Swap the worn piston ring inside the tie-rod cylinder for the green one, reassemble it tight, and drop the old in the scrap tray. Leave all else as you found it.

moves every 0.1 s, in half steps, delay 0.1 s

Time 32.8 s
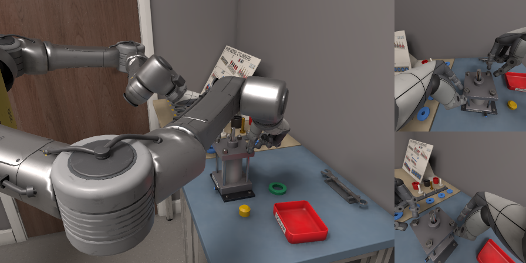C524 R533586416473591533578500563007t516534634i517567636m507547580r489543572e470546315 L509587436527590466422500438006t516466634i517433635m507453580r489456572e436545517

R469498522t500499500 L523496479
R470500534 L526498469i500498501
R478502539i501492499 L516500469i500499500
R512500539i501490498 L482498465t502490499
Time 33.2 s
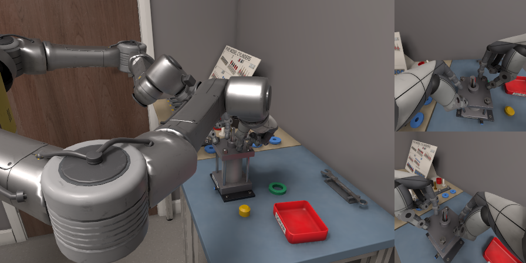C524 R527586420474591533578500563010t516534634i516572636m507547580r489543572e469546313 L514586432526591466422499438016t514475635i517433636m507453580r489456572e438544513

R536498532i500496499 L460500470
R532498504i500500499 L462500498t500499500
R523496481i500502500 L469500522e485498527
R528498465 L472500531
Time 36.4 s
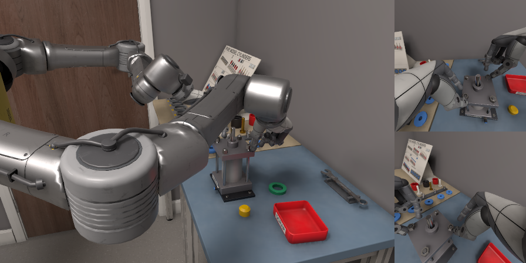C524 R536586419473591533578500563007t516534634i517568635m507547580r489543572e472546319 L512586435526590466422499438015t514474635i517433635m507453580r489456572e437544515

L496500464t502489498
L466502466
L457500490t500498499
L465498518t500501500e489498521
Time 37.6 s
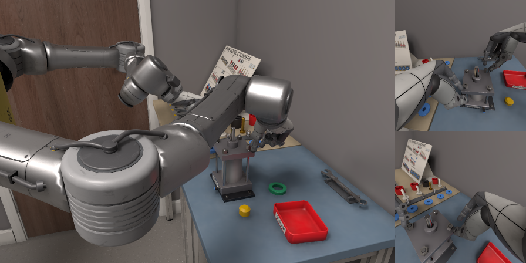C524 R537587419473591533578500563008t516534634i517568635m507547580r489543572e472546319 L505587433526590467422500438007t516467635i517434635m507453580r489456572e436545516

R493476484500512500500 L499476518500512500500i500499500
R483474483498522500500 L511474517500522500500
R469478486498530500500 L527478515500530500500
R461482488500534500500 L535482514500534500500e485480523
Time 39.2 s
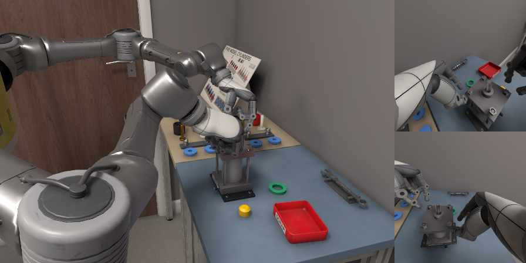C524 R514585410508590542598499482008t516534634i517568635m507547580r489543572e465552306 L528585442492591458402500518008t516467635i517433635m507453581r489456572e434535521

hold
L498498500
hold
R494500502 L500500498
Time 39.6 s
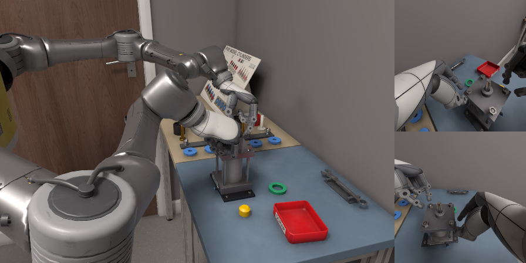C524 R513586411508591541598500480008t516534634i517568635m507547580r489543572e466553308 L528586441491591459402500520008t516467635i517433635m507453581r489456572e434536520

R482500505 L510500496
R474500509 L519500489
R483500521 L511498477
R498500534 L496498466e515498477
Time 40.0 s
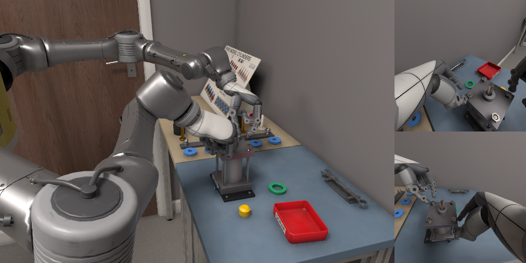C524 R510586412508591541598500480008t516534634i517568635m507547580r489543572e466554309 L531586439491591458402500520008t516467635i517433635m507453581r489456572e436536517

R504498540 L490498460e513498479
R506498544 L484498453t501494499
R527500523i501491499 L465502472t502487498
R550500496e502494502 L450502501t502489498
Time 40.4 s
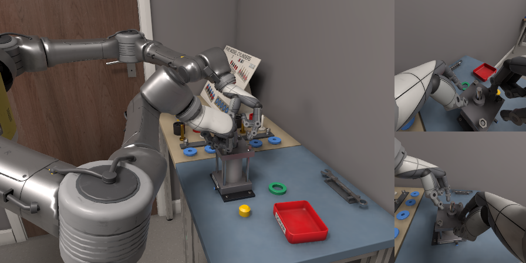C524 R512586420508591541598500480008t516534634i517569636m507547580r489543572e469555316 L528586432491591459402500521011t515470635i517433635m507453581r489456572e438536514

R531498476e495490484 L463500522t501497499
R506500466i499501500 L490498535
R496500462t502509499i500501500 L504500538t500503501
R494500460t502510499 L512502543
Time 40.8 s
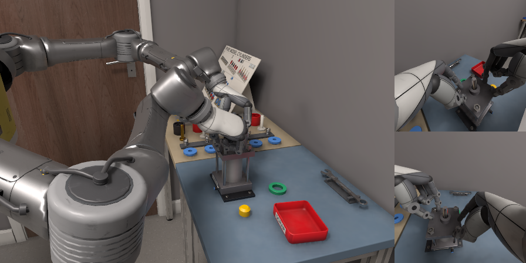C524 R517586415508591541598501481015t514526635i517567635m507547580r489543572e468553313 L523586436491590458402500521006t516464633i518429636m507453580r489456572e434536520

R471498481t502511498i500501500 L532500530i499507499
R446496507t501505499 L546496502t500501500i500507499
R461498522t500499500 L529496477i500502500
R490500531t500497501 L504498466i500499500
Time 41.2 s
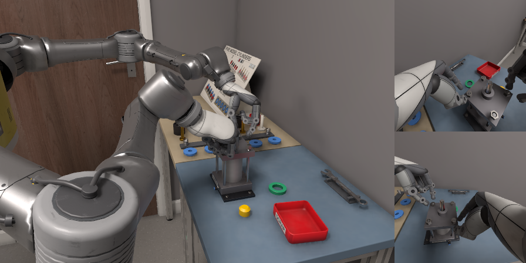C524 R511586413508591541598500480004t516537634i517567635m507547580r489543572e466554309 L531587440491590458402500520007t516466634i517434636m507453580r489456572e436536518

R504498540e518500539 L492498460e513496479
R506500546t500498500e518500541 L484498455
R527500525i501491499e511498527 L465502472t502488499
R548500496i501494499e502496504 L450502499t502489498
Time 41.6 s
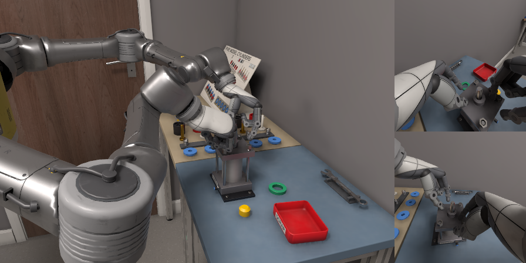C524 R512586420508591541598500480008t516534634i517569636m507547580r489543572e469554316 L528586433491591459402500520012t515470635i517432636m507453581r489456572e438535514

R531498476 L463500520
R506500466t501506499i500501500 L490498533
R498500460t501509499 L506498538t500502501
R492500460t502510498 L512500543t500503501i499502499
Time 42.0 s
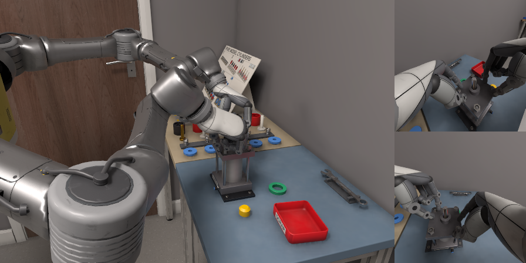C524 R517586415508591541598501481014t514526635i517566635m507547580r489543572e468553313 L523586436491591458402500521006t516462633i518428637m507453581r489456572e434535520

R469498482t502512498 L529500529t499504501i499507498
R448498507t501505499 L544498502i500506498
R463498522t500499500e509502520 L529498477i500501500
R490498533t499497501 L504496464
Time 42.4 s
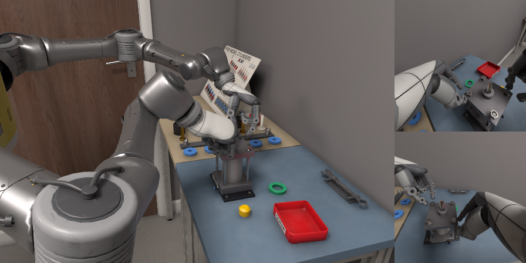C524 R511587412508591541598500480004t516537634i517567635m507547580r489543572e466554309 L530587440491590458402499520007t516466634i517433635m507453580r489456572e435535518

R502498540 L492496460
R506500546 L486498455t501494499
R527502525t500499500i501491498 L467502474t502488498
R548500496i500494499 L450502499t502489498e482498531
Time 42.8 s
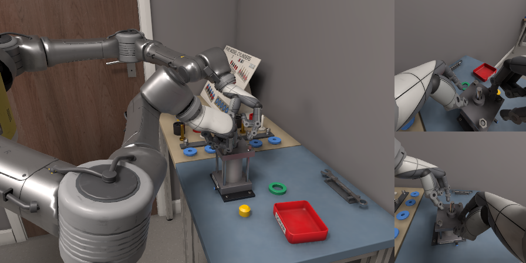C524 R512586420508591541598500480008t516534634i517568636m507547580r489543572e469554316 L528586433491591459402500520011t515470635i517432635m507453580r489456572e438535514

R531498476e495492484 L463500522t501496499
R508498466t501506499i500501500 L490498535
R498500460t502509498i500502500 L506498538t500502501
R492502460t502510498 L512500543t500503501i499503499
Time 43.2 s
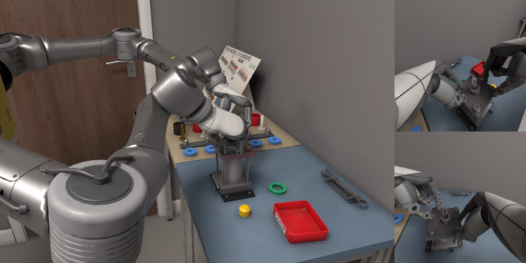C524 R517586415508591541598501481014t514526635i517566635m507547580r489543572e468553313 L523586436491590458402500521006t516463633i518428637m507453580r489456572e434534520

R469498482t502512498 L532500530t499503501
R448496507t501504499 L546498502i500506498
R463498522t500499500 L529496477i500501500
R490500533t499497501 L504496464
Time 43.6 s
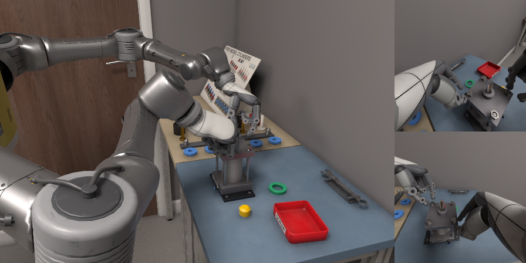C524 R511586412508591541598500480004t516537633i517567635m507547580r489543572e466554309 L531587440491590458402500520007t516466635i517433635m507453580r489456572e436535518

R502498540 L492498460
R506500546t500498501e518498541 L484498453
R527500523i501492499 L464502470t502488498
R548500496i500495499 L450502497t502489498
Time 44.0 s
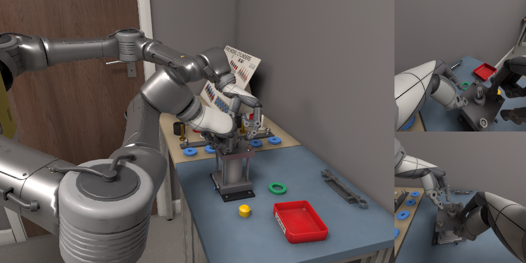C524 R512587420508591541598500480008t516534634i517569635m507547580r489543572e469554316 L528586433491591459402500521012t515471635i517432636m507453580r489456572e438535514

R531498478i500498500 L463500522t501496499
R506500466t501506499i499500500 L490498535t500500499
R498500460t502509498i500501500 L506500538t500502500
R492500460t502510498i500502500 L512500543
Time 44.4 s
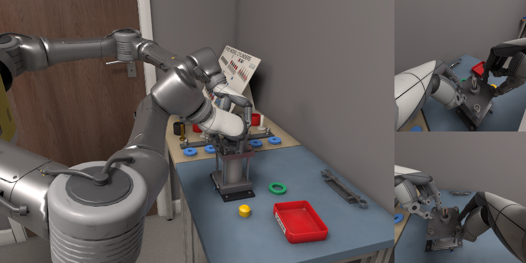C524 R517586415508591541598501481014t514526636i517566635m507547580r489543572e468553313 L523586436491591458402500521007t516464633i518429637m507453580r489456572e434535520

R469498482t502512497 L529500527t500502501i499506498e511492485
R448496507t501505499 L544498502i500506499
R463498522t500499500 L531496478i500501500
R490500533t499497501e514504531 L504496466
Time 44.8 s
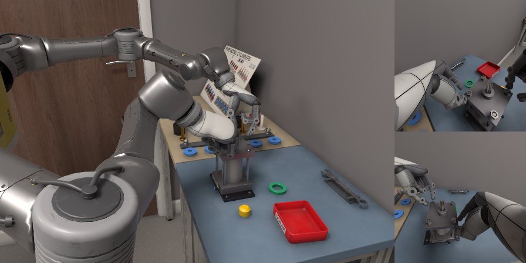C524 R511586413508591541598500480004t516537633i517567635m507547580r489543572e466554309 L530587440491590458402500520007t516466634i517433635m507453580r489456572e436534518

R502498540e518496539 L490498460i500499500
R506500544t500498501 L484498453
R527500523i501491499 L464502470t502489498
R550498494i500495499 L450502497t502489498
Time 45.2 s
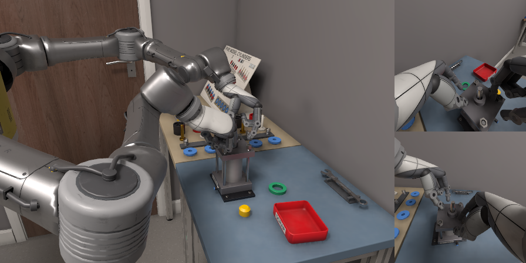C524 R512587420508591541598500480008t516534634i517569635m507547580r489543572e469554316 L528586433491591459402500520011t515470635i517433635m507453580r489456572e438534514

R531498478i500497500 L463500522t501496499
R506500466i499500500 L490500535t500499500
R496502462t502509498i500501500 L506500540t500502501
R498500460t502510497i500502500 L508500544
